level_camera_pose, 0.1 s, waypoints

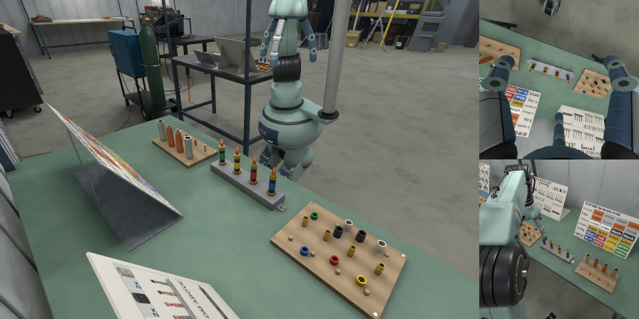R 119 128 684, 0 100 0, 57 0 -82, 142, tips 0 -82 147, 71 41 147, -71 41 147. Base. Camera 496, 1 56 83, 100 -2 0
R530532421500600500557500418142t500500500i500500500m500500500 B500500500

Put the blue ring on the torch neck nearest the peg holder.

B507547520
